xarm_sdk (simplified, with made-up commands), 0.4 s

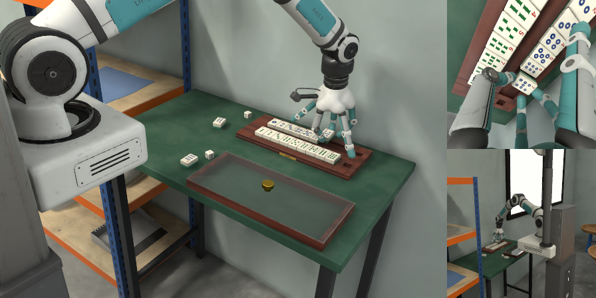R 726 -159 51, 12 1 -99, 97 -23 11, 38, tips 0 -28 146, 107 -35 135, 16 23 146, -15 20 146, -106 -34 135. Base. Camera -209 -632 612, 63 58 -52, 68 -73 1
arm.set_servo_cartesian([725.5, -158.8, 50.6, 173.6, -2.3, 77.1])
arm.set_gripper_position(207)
arm.move_thumb(0.0, -28.2, 146.5)
arm.move_index(106.9, -34.8, 134.6)
arm.move_middle(16.4, 23.0, 146.4)
arm.move_ring(-14.8, 20.4, 145.6)
arm.move_little(-106.3, -34.3, 135.2)
base.move(0.0, 0.0, 0.0)

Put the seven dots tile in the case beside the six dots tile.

arm.set_servo_cartesian([723.5, -158.8, 37.6, 173.6, -2.7, 77.5])
arm.set_gripper_position(197)
arm.move_thumb(0.0, -26.9, 146.0)
arm.move_index(110.2, -36.2, 131.6)
arm.move_middle(16.1, 21.7, 146.2)
arm.move_ring(-15.2, 21.0, 146.4)
arm.move_little(-109.3, -35.1, 132.4)
